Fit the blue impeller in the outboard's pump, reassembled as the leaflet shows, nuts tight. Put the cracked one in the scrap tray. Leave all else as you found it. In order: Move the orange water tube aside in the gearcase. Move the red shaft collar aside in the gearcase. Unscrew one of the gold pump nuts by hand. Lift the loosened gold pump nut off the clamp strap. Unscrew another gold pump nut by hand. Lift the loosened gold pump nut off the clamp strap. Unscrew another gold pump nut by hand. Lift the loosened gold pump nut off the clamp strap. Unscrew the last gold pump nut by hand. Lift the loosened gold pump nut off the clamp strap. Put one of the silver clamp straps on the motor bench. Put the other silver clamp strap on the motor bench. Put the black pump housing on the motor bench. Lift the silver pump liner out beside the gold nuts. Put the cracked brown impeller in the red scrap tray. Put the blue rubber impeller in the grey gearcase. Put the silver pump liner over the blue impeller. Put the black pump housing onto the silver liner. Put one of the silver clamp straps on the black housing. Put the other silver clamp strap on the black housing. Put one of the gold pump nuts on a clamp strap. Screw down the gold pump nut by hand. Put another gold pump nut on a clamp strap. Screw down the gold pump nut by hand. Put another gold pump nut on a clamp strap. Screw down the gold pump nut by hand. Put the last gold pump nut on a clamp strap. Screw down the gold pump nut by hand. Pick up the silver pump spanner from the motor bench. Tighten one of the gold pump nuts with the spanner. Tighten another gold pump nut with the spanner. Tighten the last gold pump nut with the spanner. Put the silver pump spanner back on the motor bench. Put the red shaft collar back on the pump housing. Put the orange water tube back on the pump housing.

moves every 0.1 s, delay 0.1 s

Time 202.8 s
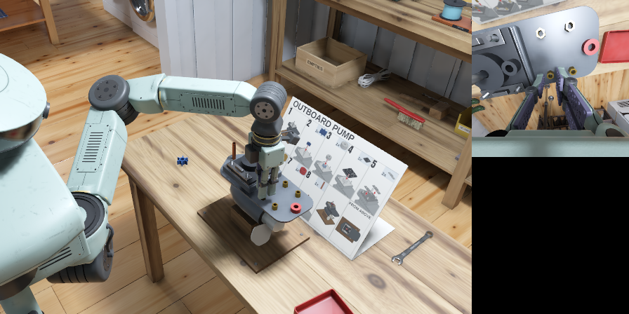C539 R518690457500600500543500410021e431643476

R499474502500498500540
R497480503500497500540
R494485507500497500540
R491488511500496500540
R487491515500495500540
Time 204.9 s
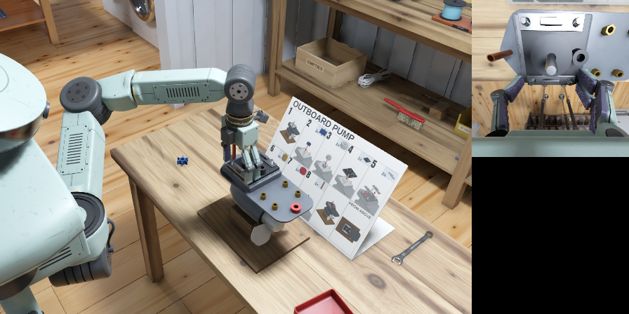C539 R503691475500600500562500421093e414644476

hold
hold
hold
hold
hold
hold
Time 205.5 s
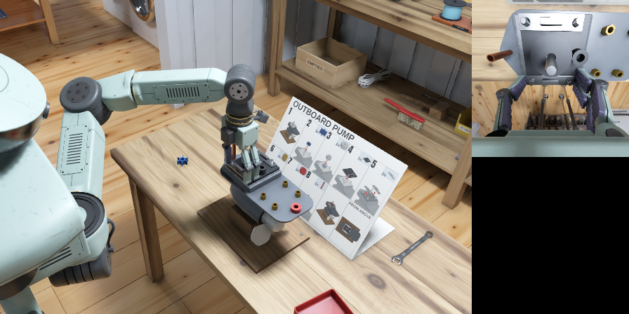C539 R503691475500600500562500421084e414644476

R500491500
R500481500
R499476499
R496478500501499500500
R486484503500497500500
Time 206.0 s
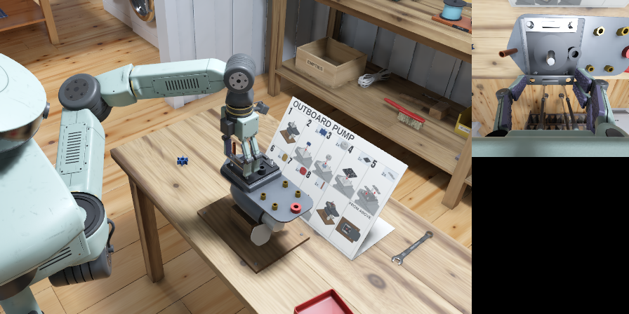C539 R503683475500600500562500421083e415641475

R475490506500496500500
R463497512500495500500
R455504518500493500500
R454514527499492500500
R460522534499491501500
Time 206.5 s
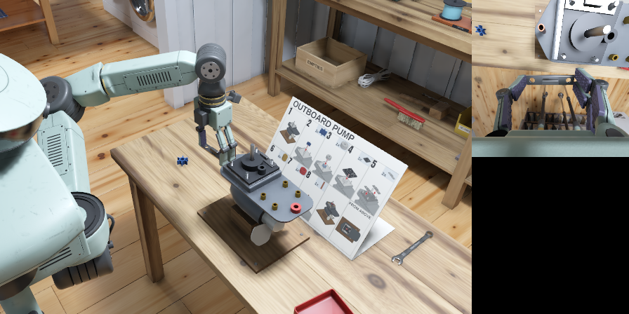C539 R485681481501600500569500428083e400641471

R469531541500491501500
R479536543501491501500
R488541542501491500500
R495545542501491500500
R502548539501491500500
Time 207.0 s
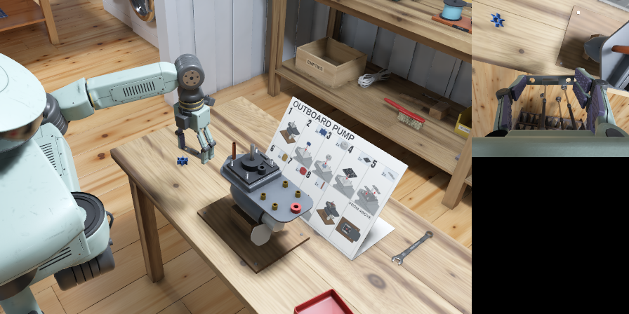C539 R472698501500600499580500440083e388651471

R506550535501491500500e512528512
R508553530501491500500
R509556526501491500500
R508555519501492500500
R507550512501493499500
